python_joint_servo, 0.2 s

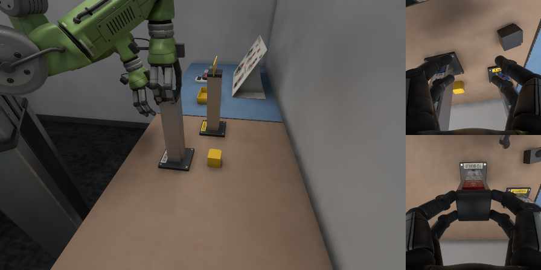R joints -9 -59 77 98 112 157 71, 311 -161 259, 0 0 -100, 64 77 0, 47, tips 18 -31 146, 18 32 146, -18 32 146, -18 -31 146. L joints -41 -23 7 125 144 110 41, 310 -3 146, 24 -21 -95, 81 59 8, 64, tips 18 40 147, 18 -40 147, -18 -40 146, -18 40 147. Torso joints 837. Base. Camera 127 -647 492, 42 68 -60, 85 -52 -1
right.servo_j([-0.159, -1.023, 1.347, 1.707, 1.950, 2.747, 1.231])
right.gripper.move(0.047)
right.move_thumb(0.018, -0.031, 0.146)
right.move_index(0.018, 0.032, 0.146)
right.move_middle(-0.018, 0.032, 0.146)
right.move_ring(-0.018, -0.031, 0.146)
left.servo_j([-0.718, -0.397, 0.127, 2.180, 2.517, 1.925, 0.713])
left.gripper.move(0.064)
left.move_thumb(0.018, 0.040, 0.147)
left.move_index(0.018, -0.040, 0.147)
left.move_middle(-0.018, -0.040, 0.146)
left.move_ring(-0.018, 0.040, 0.147)
torso.move(0.837)
base.move(0.000, 0.000, 0.000)

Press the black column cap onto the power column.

right.servo_j([-0.154, -0.998, 1.303, 1.714, 1.968, 2.729, 1.242])
right.gripper.move(0.033)
right.move_thumb(0.018, 0.001, 0.133)
right.move_index(0.018, -0.015, 0.124)
right.move_middle(-0.018, -0.014, 0.125)
right.move_ring(-0.018, 0.014, 0.125)
left.servo_j([-0.717, -0.396, 0.128, 2.179, 2.516, 1.929, 0.710])
left.gripper.move(0.065)
left.move_thumb(0.018, 0.041, 0.147)
base.move(0.000, 0.000, 0.001)
